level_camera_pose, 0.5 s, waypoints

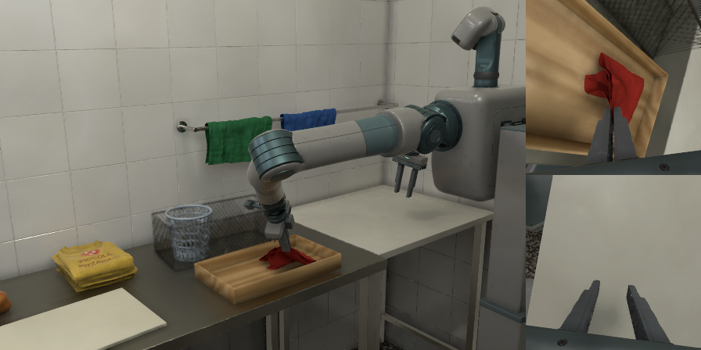R 555 574 2014, -12 98 13, -67 -17 72, 46. L 61 618 1555, 19 82 54, 26 -57 78, 4. Base. Camera 710, -1 24 97, 100 2 0
R639643753488598513433483572046 L515654639519582554526443578004 B500500500

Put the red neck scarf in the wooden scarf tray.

L493659622528579554535439571006
